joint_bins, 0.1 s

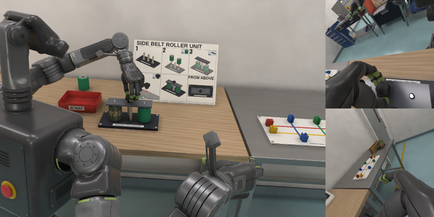R joints -42 28 110 134 -81 73 -112, 204 -508 204, 81 40 -42, 43 -90 -2, 96, tips 15 -12 123, 23 106 124, 6 106 125, -10 40 66, -21 39 60. L joints 100 8 -68 57 114 -95 -65, 522 -37 124, 0 0 -100, 51 86 0, 31, tips 15 -24 125, 24 -70 125, 6 -68 125, -10 -40 66, -22 -39 59. Torso joints 190. Base. Camera -345 -558 643, 80 34 -49, 42 -91 5

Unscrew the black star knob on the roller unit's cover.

128 128 128 128 128 128 128 255 128 128 128 128 128 128 128 128 128 128 128 128 128 128 128 127 132 128 135 127 134 139 39 129 120 125 127 131 127 128 131 127 128 128 127 128 128 128 128 128 128 128
